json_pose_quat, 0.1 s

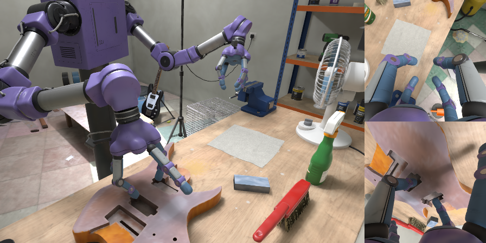R 565 -559 66, 26 -9 -96, 34 94 0, 66, tips 0 -43 179, 146 0 157, 0 43 179, -146 0 157. L 690 24 178, 0 -54 -84, -71 -59 38, 64, tips 0 42 179, 42 0 179, 0 -42 179, -42 0 179. Camera 808 -1003 504, -28 85 -45, 95 32 2
{"right": {"position": [0.565, -0.559, 0.066], "rotation": [0.137, 0.169, 0.976, -0.022], "gripper": 0.066, "thumb": [0.000, -0.043, 0.179], "index": [0.146, 0.000, 0.157], "middle": [0.000, 0.043, 0.179], "ring": [-0.146, 0.000, 0.157]}, "left": {"position": [0.690, 0.024, 0.178], "rotation": [0.262, 0.885, -0.368, 0.108], "gripper": 0.064, "thumb": [0.000, 0.042, 0.179], "index": [0.042, 0.000, 0.179], "middle": [0.000, -0.042, 0.179], "ring": [-0.042, 0.000, 0.179]}}

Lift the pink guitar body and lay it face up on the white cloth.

{"right": {"position": [0.569, -0.561, 0.050], "rotation": [0.138, 0.169, 0.976, -0.023], "middle": [0.000, 0.042, 0.179]}, "left": {"position": [0.690, 0.025, 0.178]}}
